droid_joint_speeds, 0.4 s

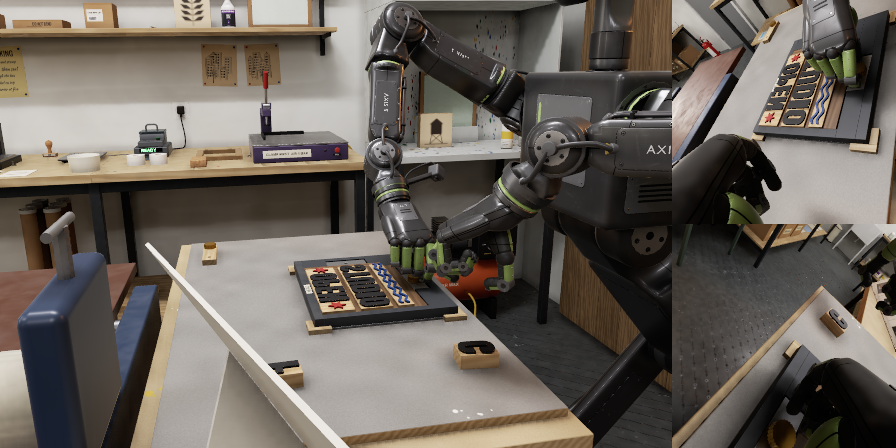R joints 123 10 -147 112 17 16 77, 357 8 32, 0 0 -100, -16 99 0, 20, tips 17 22 106, 17 71 108, 6 44 74, -10 40 66, -21 39 60. L joints 120 84 -121 134 88 -50 5, 358 241 106, 0 0 -100, -71 71 0, 21, tips 16 -22 107, 17 -71 108, 6 -44 74, -10 -40 66, -21 -39 59. Torso joints 382. Base. Camera 657 906 386, -17 -95 -26, -98 18 -2

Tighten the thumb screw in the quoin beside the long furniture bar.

[-0.17, 0.00, 0.15, -0.31, -0.68, 0.56, 0.09, 0.78, 0.000, 0.000, 0.000, 0.000, 0.000, 0.000, 0.000, 0.000, 0.000, 0.000, 0.000, 0.000, 0.000, 0.000, 0.000, -0.01, 0.00, -0.01, 0.00, -0.01, 0.01, 0.00, 0.78, 0.000, 0.000, 0.000, 0.000, 0.000, 0.000, 0.000, 0.000, 0.000, 0.000, 0.000, 0.000, 0.000, 0.000, 0.000, 0.002, 0.000, 0.000, 0.000]
